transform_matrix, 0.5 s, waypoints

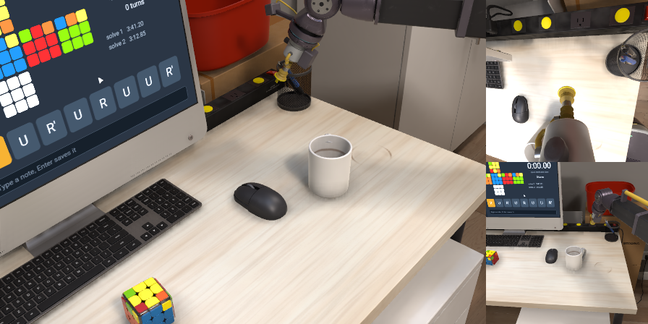R 750 402 136, 37 22 -90, 25 -96 -14, 0. Camera 51 1211 698, 58 -57 -59, -72 -69 -5
matrix: 0.894 0.248 0.373 0.750 0.172 -0.959 0.224 0.402 0.414 -0.136 -0.900 0.136; gripper: 0.000

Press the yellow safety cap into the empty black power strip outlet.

matrix: 0.972 0.222 0.075 0.878 0.220 -0.975 0.034 0.399 0.080 -0.016 -0.997 0.108
